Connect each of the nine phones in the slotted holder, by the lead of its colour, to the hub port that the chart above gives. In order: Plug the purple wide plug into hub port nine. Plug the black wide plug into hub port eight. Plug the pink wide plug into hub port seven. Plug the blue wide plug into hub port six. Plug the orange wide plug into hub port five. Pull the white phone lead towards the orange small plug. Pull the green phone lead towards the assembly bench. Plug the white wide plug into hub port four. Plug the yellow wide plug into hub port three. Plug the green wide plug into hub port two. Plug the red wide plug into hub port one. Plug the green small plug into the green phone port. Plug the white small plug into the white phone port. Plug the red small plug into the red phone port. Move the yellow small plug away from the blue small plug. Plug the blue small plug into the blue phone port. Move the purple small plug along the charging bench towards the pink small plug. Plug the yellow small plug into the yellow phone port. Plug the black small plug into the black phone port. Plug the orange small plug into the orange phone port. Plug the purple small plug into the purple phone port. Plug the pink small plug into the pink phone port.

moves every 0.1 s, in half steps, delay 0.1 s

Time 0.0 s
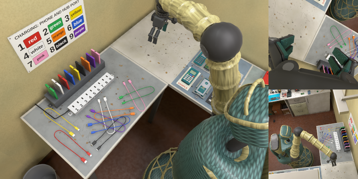C558 R547707471500600500450500413112e572607361

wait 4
Re498492504
Re495486506
Re495484506
R500502498e495486506
Re495484506
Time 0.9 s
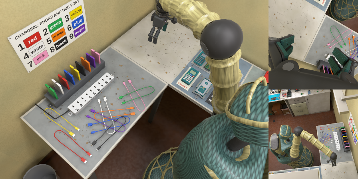C558 R547707471500600499450500413112e571604362

Re495482508
Re493478507
R500500500e493476509
Re493476509
Re493474511
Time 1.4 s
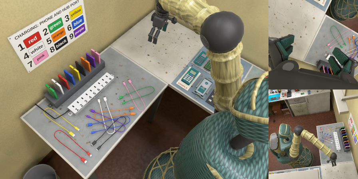C558 R547707471500600499450500413112e569598365

R498500500e491472513
Re491470513
Re491470515
Re491468515
Re490466517
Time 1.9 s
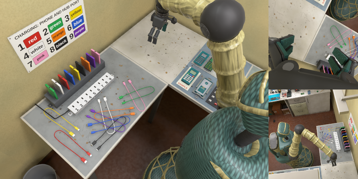C558 R547707471500600499450500413112e567590368

Re490466519
Re490466519
Re490466519
R500500500e490466521
Re490468521
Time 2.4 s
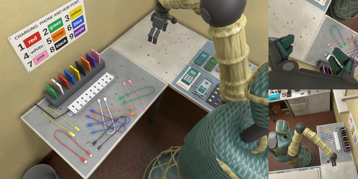C558 R547707471500600499450500413112e564581374

Re490468521
Re490468521
Re490468521
Re490470523
Re492470523
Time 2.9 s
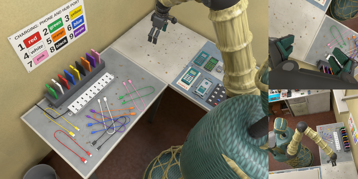C558 R547707471501600499450500413112e561572380

Re492470523
Re490470523
Re490470525
Re492470527
Re492472527
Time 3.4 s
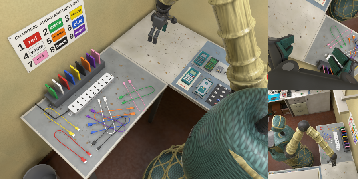C558 R547707471501600499450500413112e559564387

Re492474525
R498498500e492474525
Re492474527
Re492474527
Re494474528
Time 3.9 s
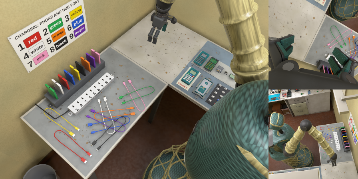C558 R547707471501600499450500413112e556557394

Re494474528
Re494476528
Re494476528
Re494478528
Re494480526
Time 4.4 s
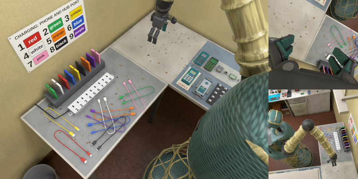C558 R547707472501600499450500413112e554551402

Re496482522
R498498498e496486518
Re497488516
Re499488514
Re499490512
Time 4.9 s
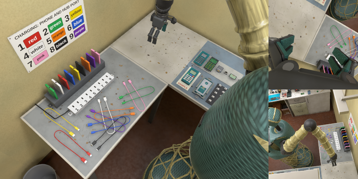C558 R547707471501600499450500413112e553547407

hold
R500498500e499494508
Re499494508
hold
hold
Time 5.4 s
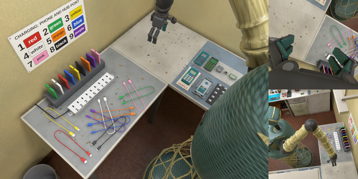C558 R547707472501600500450500413112e553546409

hold
hold
B500500503
B500500512
B500500524
R496498498 B500500537
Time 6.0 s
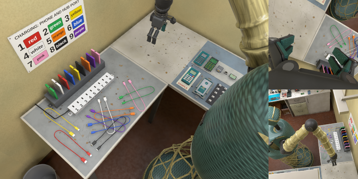C558 R543707470500600499452500412112e549546407

B500500547
R496498496 B500500556
B500500564
B500500570
R498498498 B500500575
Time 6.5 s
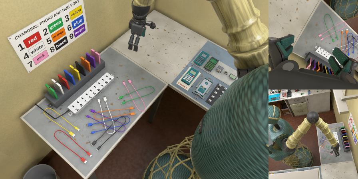C558 R510707451501600500471500404112e528546389

B500500576
B500500577
B500500576
B500500573
B500500567
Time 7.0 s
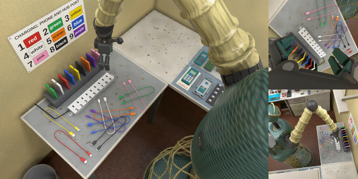C558 R472707414501600500499500400112e507546359

B500500558
B500500550
R502500502 B500500540
R502500502 B500500528
B500500516
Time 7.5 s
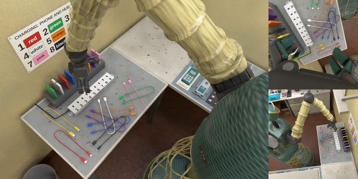C558 R454707384501600500519500402112e499546339

R504498504
hold
hold
hold
hold
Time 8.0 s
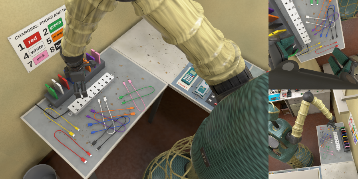C558 R453707382501600500520500402112e499546339

R506510501
R512524505500500498500
R515540507498506496500
R516548505498512496500
R514540503498514498500
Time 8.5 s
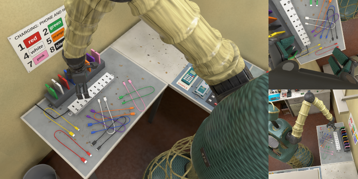C558 R455713382503600499517499401112e494550343

R512524501500514498500
R508510499500510500500
hold
hold
hold
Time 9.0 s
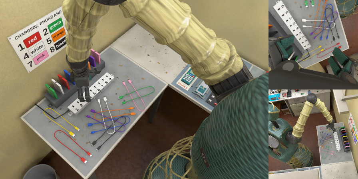C558 R457718383503600499509498400112e492552344

hold
hold
R500498498
R500498498
R500498498
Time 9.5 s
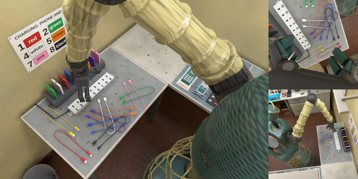C558 R457718382503600499509498400112e492552344

hold
hold
R504508500500500500460
R510520503500502498460
R516538505500510498460e477524512
R520550506500520498460e470534517
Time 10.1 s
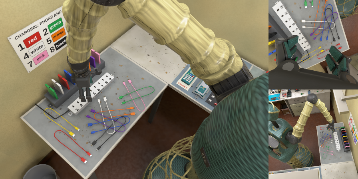C558 R459722383504600499506498400071e490555346

R522566504500536496480e462548519
R520578500500548496500e456560520
R514590499502546498500e451570528
R512600499502540498500e448578540
R508606499500530500500e451582554
